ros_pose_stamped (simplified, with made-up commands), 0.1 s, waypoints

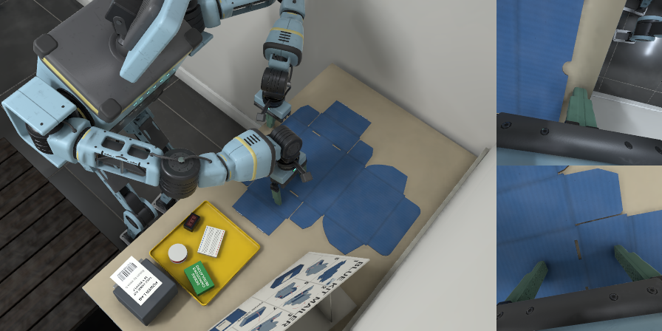R 554 130 17, 22 -1 -98, -6 -100 0, 109. L 368 287 17, 0 1 -100, -100 5 0, 0. Base. Camera 851 -546 1330, -29 43 -86, 80 60 3
right_pose: {position: {x: 0.5544, y: 0.1303, z: 0.0165}, orientation: {x: 0.994, y: -0.029, z: 0.108, w: 0.004}}
right_gripper: {position: 0.1092}
left_pose: {position: {x: 0.3677, y: 0.2872, z: 0.0169}, orientation: {x: -0.688, y: 0.726, z: 0.002, w: 0.005}}
left_gripper: {position: 0.0000}
base: {forward: 0.0000, left: 0.0000, turn_left: 0.000}

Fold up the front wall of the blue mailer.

right_pose: {position: {x: 0.5522, y: 0.1310, z: 0.0066}, orientation: {x: 0.994, y: -0.027, z: 0.103, w: 0.013}}
right_gripper: {position: 0.1100}
left_pose: {position: {x: 0.3688, y: 0.2875, z: 0.0071}, orientation: {x: -0.691, y: 0.723, z: 0.002, w: 0.004}}
base: {forward: 0.0006, left: 0.0004, turn_left: 0.000}
